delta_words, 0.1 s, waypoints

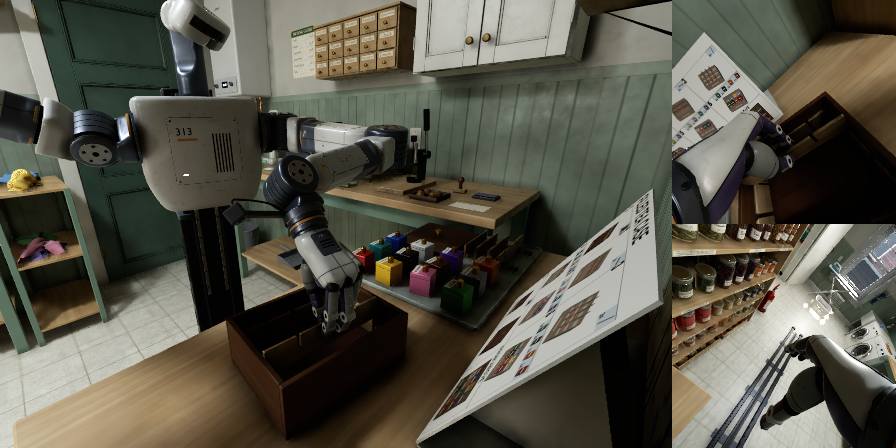R -495 21 318, 0 100 0, -57 0 -82, 96, tips 15 -12 123, 21 106 124, 4 106 125, -13 107 122, -28 104 102. L -16 289 393, 2 100 -3, -62 4 78, 1, tips 15 -38 124, 24 -54 125, 6 -54 125, -10 -42 57, -22 -42 52. Base. Camera 376, 0 32 95, 100 1 0

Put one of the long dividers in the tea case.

R right 1 L down 8 tipaway 1 close 1t501495499i499503499m500503499r501501501l501501501 B500500500
